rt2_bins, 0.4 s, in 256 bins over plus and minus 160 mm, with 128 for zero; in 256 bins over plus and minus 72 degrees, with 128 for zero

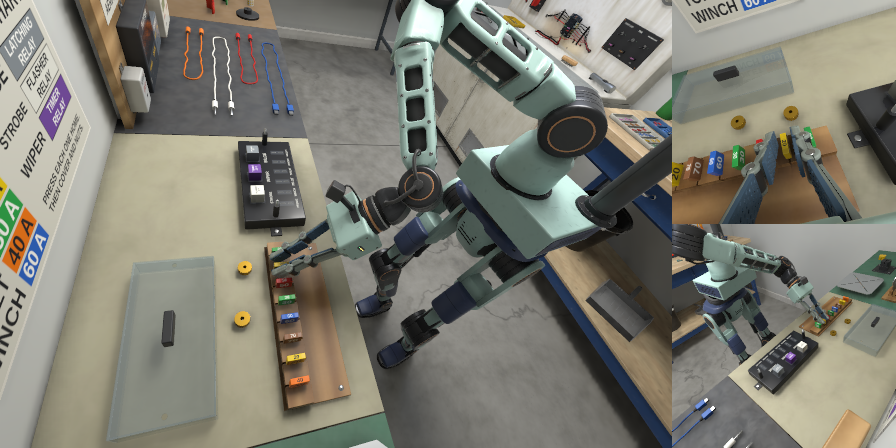R 590 9 927, 73 -12 -67, -16 -99 -1, 22. Base. Camera 722 289 1445, -40 -50 -77, -90 38 21

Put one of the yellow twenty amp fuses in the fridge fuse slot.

0 129 128 127 128 128 128 255 128 128 128
